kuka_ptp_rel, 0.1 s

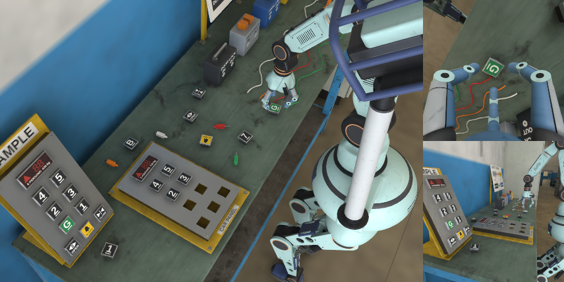R joints 13 0 138 3 34 -25, 280 -66 61, 0 0 -100, 99 16 0, 58, tips 0 -37 147, 32 18 147, -32 19 147. Torso joints 268. Base. Camera -20 957 1263, 27 -51 -81, -87 -50 2

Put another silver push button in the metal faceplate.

PTP_REL {A1 -0.09, A2 1.18, A3 0.42, A4 0.16, A5 -1.59, A6 -0.34}
GRIP(57.2)
